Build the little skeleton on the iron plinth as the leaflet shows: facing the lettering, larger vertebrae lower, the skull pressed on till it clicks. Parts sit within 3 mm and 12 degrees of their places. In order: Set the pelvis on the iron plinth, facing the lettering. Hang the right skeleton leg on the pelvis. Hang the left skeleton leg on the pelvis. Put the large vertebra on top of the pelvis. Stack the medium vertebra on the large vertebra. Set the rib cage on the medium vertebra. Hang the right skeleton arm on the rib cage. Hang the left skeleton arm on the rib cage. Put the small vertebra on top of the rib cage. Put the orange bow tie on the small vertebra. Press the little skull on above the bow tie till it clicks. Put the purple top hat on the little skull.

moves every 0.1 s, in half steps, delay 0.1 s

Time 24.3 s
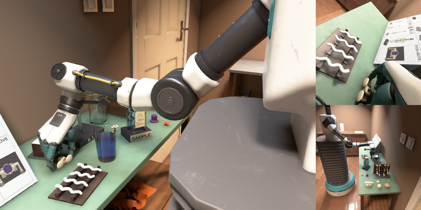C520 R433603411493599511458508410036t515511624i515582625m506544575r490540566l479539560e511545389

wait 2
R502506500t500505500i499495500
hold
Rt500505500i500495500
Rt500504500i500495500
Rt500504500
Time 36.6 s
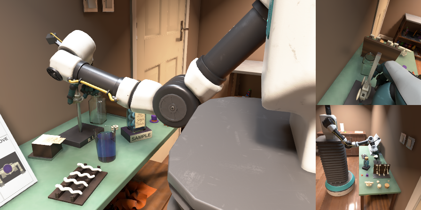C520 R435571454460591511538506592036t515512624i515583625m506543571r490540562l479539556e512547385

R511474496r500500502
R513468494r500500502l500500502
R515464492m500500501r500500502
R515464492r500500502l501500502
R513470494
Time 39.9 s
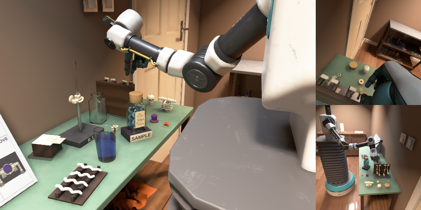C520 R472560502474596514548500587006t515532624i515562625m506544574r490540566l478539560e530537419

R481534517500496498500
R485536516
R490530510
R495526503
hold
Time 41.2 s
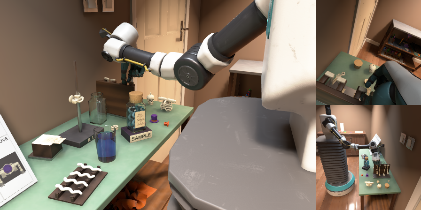C520 R468570505475596514547499588006t515532624i515562625m506544574r490540566l478539560e525536418

Rt500505500i500496500
Rt500505500i500496500
Rt500501500i500499500
Rt501505498i501495498m500500499r500500499l500500499
Rt501507497i501493497m500500497r500500497l501500497
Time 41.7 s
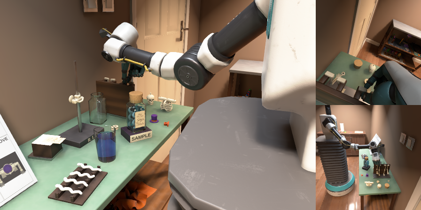C520 R468570505475596514547499588000t515536625i516558626m506544574r490540566l478539559e525535418

Rt501508498i501492498
R502486498i501493498m500500497r500500497l501500497
R504468501500498502500m500500497r500500497
R512452512501494504500m500500497l500500498
R527442531503490509500m500500497r500500497l500500498
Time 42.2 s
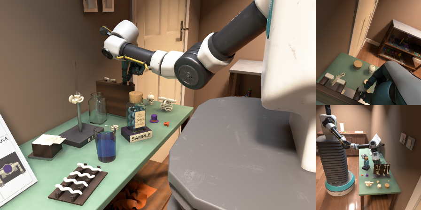C520 R469565506473595514545500589000t515537625i516557625m507544569r490540561l479540555e526535419

R539434543503482509500
R539418547504472511500t501508497m500500497r500501498l500501498
R528412537503464509500
R516410525503460505500
R506420511502458500500m500501499r500501499l500501499
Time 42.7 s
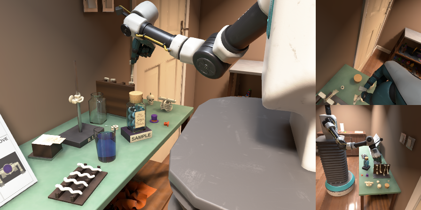C520 R476548516465593508524500597000t515537624i516558625m507544565r490541558l478541553e540528431

R498430500502458498500
R493440493503458496500
R490448486503458496500
R491456482503458494500
R490462478501458494500
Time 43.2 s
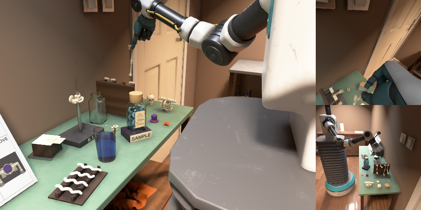C520 R474534514467594498488498599000t515537624i516558625m507545565r490542558l478541552e545521436

R488470476501458492500
R487474471503458492500
R485480469503460494500
R485482467503460494500
R486488465503458494500
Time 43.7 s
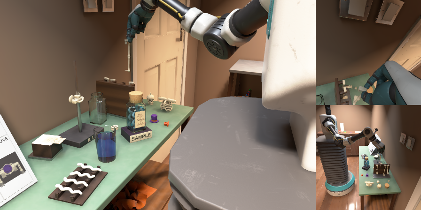C520 R471529508475596490455498589000t515537624i516558625m507545565r490542558l478541552e545518438

R488492463505458495500
R488494462505460495500
R487496459505460495500
R487498457505458495500
R487502457505458497500
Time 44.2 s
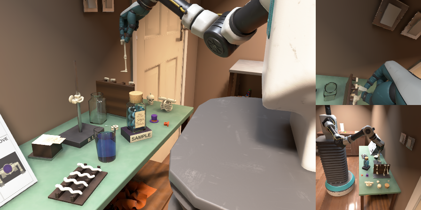C520 R468529499484598486427498569000t515537624i516558625m507545565r490542558l478541552e545517438

R489504456505458497500
R492506454505458497500
R494506452505458497500
R494508452504458499500
R494510450506460499500
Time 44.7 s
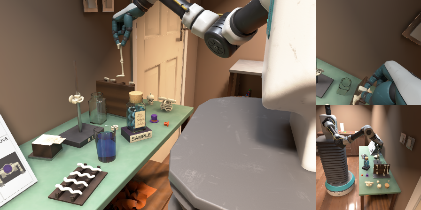C520 R465532489491599486408497539000t515537624i516558625m507545565r490542558l478541552e546518438

R497510449506460499500
R499512447504458501500
R501512445504458501500
R501514443504458501500
R503514444504458501500
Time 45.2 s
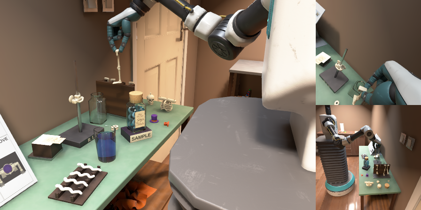C520 R465536477496599489400497505000t515537624i516558625m507545565r490542558l478541552e549519438

R506516442502458502500
R508516441502458502500
R512516439501458504500
R514514440501458504500
R516512440501460504500
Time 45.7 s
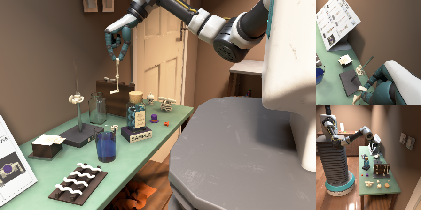C520 R467540463497599490405494469000t515537624i516558625m507545565r490542558l478541552e554521438

R516510442501462504500
R515508446499464506500
R514504452499468506500
R513500462499476506500
R509496471501482504500
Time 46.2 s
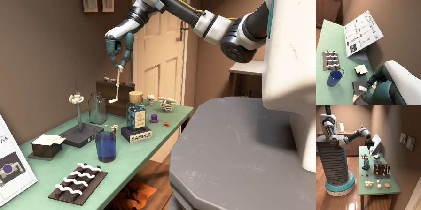C520 R470543451496599489418491444000t515537624i516558625m507545565r490542558l478541552e558521438

R505496483502488502500
R502496490500492502500
R501496496
hold
hold
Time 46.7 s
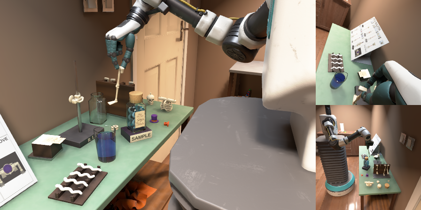C520 R471543449495599489421489439000t515537624i516558625m507545565r490542558l478541552e558521438

hold
B499498503
B497495508
B495492514
B493489520
B491485525
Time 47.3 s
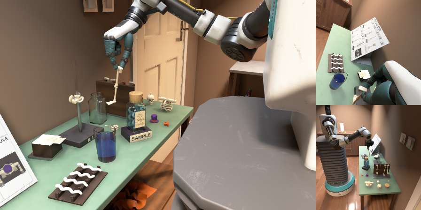C520 R469543448495599489423490437000t515537624i516558625m507545565r490542558l478541552e557521440

B489481531
B487479536
B486476541
B484473545
B483470550
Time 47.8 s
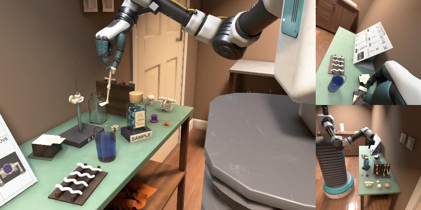C520 R463543446497599489432490428000t515537624i516558625m507545565r490542558l478541552e550521450

B482468554
B481466558
B480464560
B479463562
B478461565
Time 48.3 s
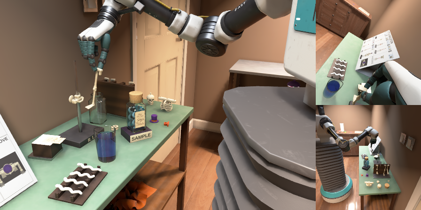C520 R453543440499599488448489415000t515537624i516558625m507545565r490542558l478541552e537521461

B477459568
B477459568
B477458570
B478458570
Rt500507498r500501500 B478458570
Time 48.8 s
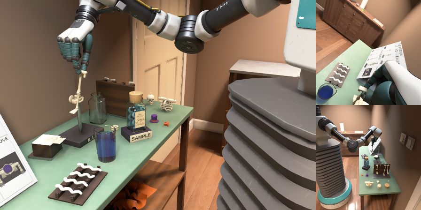C520 R445543431502599488468489406000t515537624i516558625m507545565r490542558l478541552e524521470

B477459568
B478461566
B478461566
B479462563
B479463561
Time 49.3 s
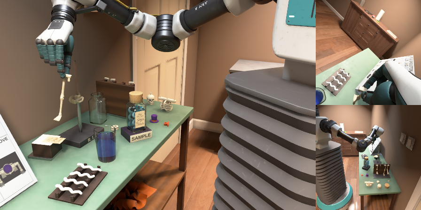C520 R437542418505599489495490401000t515537624i516557625m507545565r490542558l478541552e500521477

B481466557
B482468555
B484471549
B484473545
B486476541
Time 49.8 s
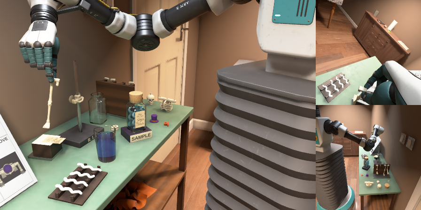C520 R434543407507599490515489402000t515537624i516557625m507545565r490542558l478541552e484521478

B488479536
B489482531
B491486525
B493489519
B495492513
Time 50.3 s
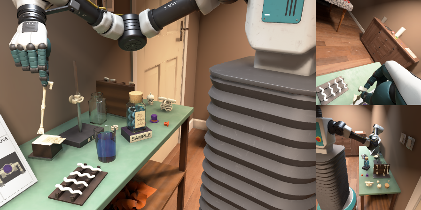C520 R433543401508599491527489404000t515537624i516557625m507545565r490542558l478541552e476521477

B497496508
hold
hold
hold
hold
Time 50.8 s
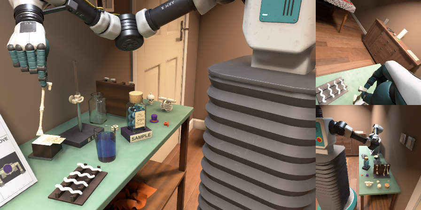C520 R433543399508599492529490405000t515537624i516557625m507545565r490542558l478541552e475521477

hold
R506502513502494502500
R510510524506488503500
R516514539508480503500
R518516552510474504500
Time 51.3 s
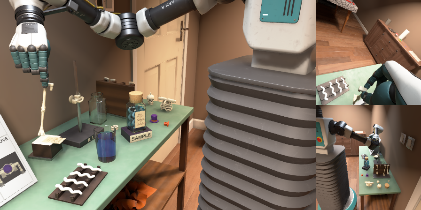C520 R433544402508599493532491406000t515537624i516557625m507545565r490542558l478541552e475520479

R522518564512468502500
R523522571512464502500
R522526575511462504500t502507498
R518528574511462504500
R517530570511460504500
